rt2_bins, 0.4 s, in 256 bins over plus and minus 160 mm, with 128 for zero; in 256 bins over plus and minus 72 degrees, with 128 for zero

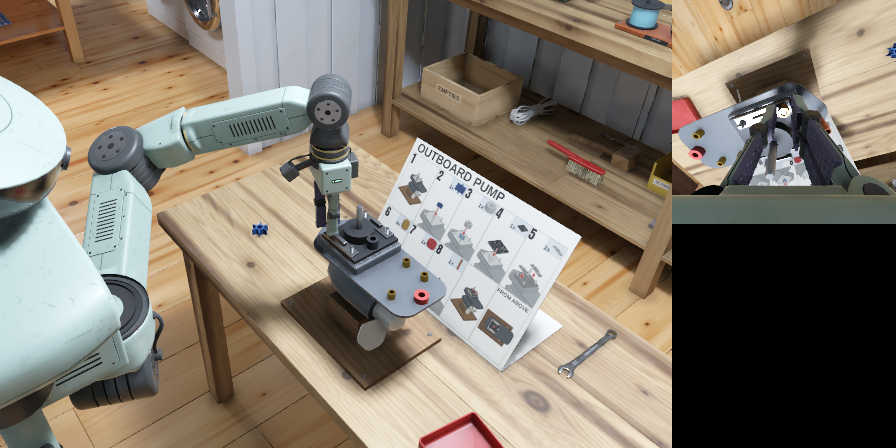R 674 96 261, 0 0 -100, 36 93 0, 18. Base. Camera 112 -639 1008, 48 61 -63, 79 -61 0

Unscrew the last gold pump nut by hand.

0 128 128 128 128 128 155 238 128 128 128
